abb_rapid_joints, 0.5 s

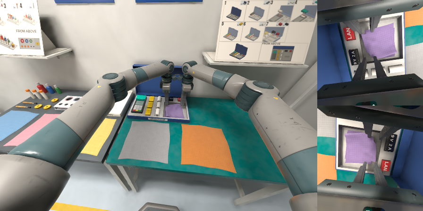R joints 89 14 -89 56 -90 89 133, 769 -98 56, 0 3 -100, 100 0 0, 28. L joints 89 4 -91 47 92 -87 -47, 771 14 55, -1 -5 -100, -100 0 1, 28. Torso joints 596. Base. Head 6 40. Camera 142 9 550, 76 8 -65, 11 -99 0
T_ROB_R: MoveAbsJ [88.5,13.7,-88.8,56.3,-90.4,88.7,132.6], vmax, fine, tool0;
T_ROB_R: g_MoveTo 28.3;
T_ROB_L: MoveAbsJ [89.1,3.6,-90.5,46.7,92.2,-87.1,-47.0], vmax, fine, tool0;
T_ROB_L: g_MoveTo 27.7;
Set_torso [595.8];
Set_base [0.0,0.0,0.0];
Set_head [6.1,40.1];

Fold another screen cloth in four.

T_ROB_R: MoveAbsJ [89.4,13.6,-89.2,56.1,-89.5,89.0,132.5], vmax, fine, tool0;
T_ROB_L: MoveAbsJ [90.2,3.4,-91.7,46.2,93.8,-87.2,-47.2], vmax, fine, tool0;
Set_torso [596.7];
Set_base [-0.1,-0.1,0.0];
Set_head [6.0,40.0];
